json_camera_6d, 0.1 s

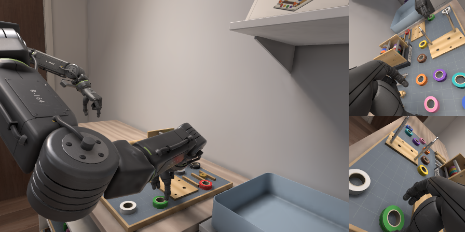R -37 214 656, -6 98 20, -49 -20 85, 53, tips 13 7 105, 20 72 105, 5 72 105, -9 34 56, -18 33 50. L -363 -8 1018, -4 98 20, -94 -11 33, 35, tips 12 -7 104, 13 -71 106, 5 -36 62, -8 -34 56, -18 -33 50. Base. Camera 401, 6 -98 -20
{"right": {"position": [-0.037, 0.214, 0.656], "rotation": [-0.870, 0.047, -0.491, -0.490, -0.201, 0.848], "gripper": 0.053, "thumb": [0.013, 0.007, 0.105], "index": [0.020, 0.072, 0.105], "middle": [0.005, 0.072, 0.105], "ring": [-0.009, 0.034, 0.056], "little": [-0.018, 0.033, 0.050]}, "left": {"position": [-0.363, -0.008, 1.018], "rotation": [-0.341, 0.170, -0.924, -0.939, -0.108, 0.327], "gripper": 0.035, "thumb": [0.012, -0.007, 0.104], "index": [0.013, -0.071, 0.106], "middle": [0.005, -0.036, 0.062], "ring": [-0.008, -0.034, 0.056], "little": [-0.018, -0.033, 0.050]}, "base": [0.000, 0.000, 0.000]}

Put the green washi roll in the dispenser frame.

{"right": {"position": [-0.037, 0.213, 0.656], "rotation": [-0.870, 0.047, -0.491, -0.490, -0.201, 0.848], "gripper": 0.053, "thumb": [0.013, 0.007, 0.105], "index": [0.020, 0.072, 0.105], "middle": [0.005, 0.072, 0.105], "ring": [-0.009, 0.034, 0.056], "little": [-0.017, 0.033, 0.050]}, "left": {"position": [-0.369, -0.010, 1.027], "rotation": [-0.273, 0.179, -0.945, -0.961, -0.105, 0.258], "gripper": 0.034, "thumb": [0.012, -0.007, 0.104], "index": [0.013, -0.071, 0.106], "middle": [0.005, -0.037, 0.062], "ring": [-0.008, -0.034, 0.056], "little": [-0.018, -0.033, 0.050]}, "base": [0.000, 0.000, 0.000]}
